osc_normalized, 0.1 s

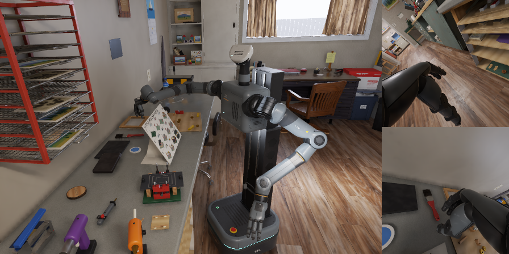R 585 -479 964, 1 -1 -100, 35 -94 2, 34, tips 17 21 124, 26 72 125, 6 72 125, -15 72 121. L 239 436 634, 0 -1 -100, -71 -70 0, 96, tips 17 13 122, 29 -106 123, 6 -107 125, -18 -107 121. Base. Camera 810 1141 1568, -32 -85 -41, -93 37 -4

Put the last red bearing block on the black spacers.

[-0.003, -0.003, 0.000, 0.000, 0.000, 0.000, 0.27, 0.000, 0.000, 0.000, 0.000, 0.000, 0.000, 0.000, 0.000, 0.000, 0.000, 0.000, 0.000, 0.000, 0.000, 0.000, 0.000, 0.000, 0.000, -1.00, 0.000, 0.000, 0.000, 0.000, 0.000, 0.000, 0.000, 0.000, 0.000, 0.000, 0.000, 0.000, 0.045, -0.001, -0.079]
